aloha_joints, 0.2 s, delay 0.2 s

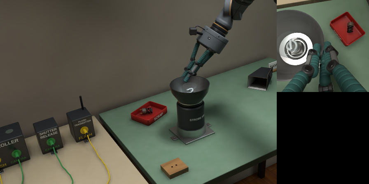R joints -75 83 57 74 31 66 2, 596 271 995, 14 61 -78, 82 37 44, 8. Torso joints 847. Camera -377 885 1538, 82 -35 -45, -44 -89 -10
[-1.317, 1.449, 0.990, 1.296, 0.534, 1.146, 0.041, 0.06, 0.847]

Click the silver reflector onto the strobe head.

[-1.317, 1.450, 0.996, 1.296, 0.539, 1.141, 0.037, 0.19, 0.847]
